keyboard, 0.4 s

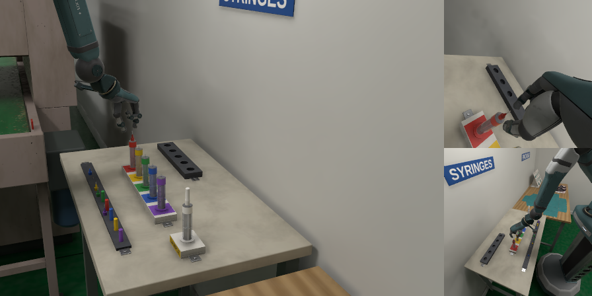R -273 432 1346, 8 100 6, 65 -10 75, 14, tips 15 27 124, 15 68 125, 6 44 73. Base. Camera 597, 1 34 94, 100 -3 0

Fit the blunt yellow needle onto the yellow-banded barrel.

> a40 f6 s69 k1 e3 j2 x1 middle 0 0 2
